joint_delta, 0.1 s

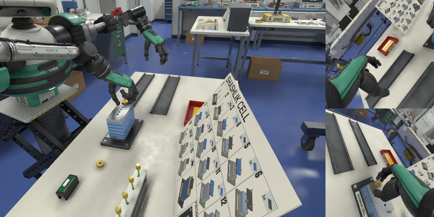R joints 127 36 -113 125 78 -47 51, 414 20 121, 0 -1 -100, 70 71 -1, 29, tips 15 25 124, 24 69 125, 6 69 126, -10 40 66, -22 40 59. L joints 107 98 -80 131 87 -70 23, 415 321 182, 0 -1 -100, -98 21 0, 77, tips 15 -1 124, 24 -93 125, 7 -93 126, -10 -40 66, -22 -39 59. Torso joints 231. Base. Camera 777 -516 496, -30 78 -54, 93 36 0

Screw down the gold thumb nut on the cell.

R460530522448680555138501t500500500m500500500r500500500l501499501 L502500502500501497500501t500501500i500500500m500500500r500500499l500500500 T499 B500500500
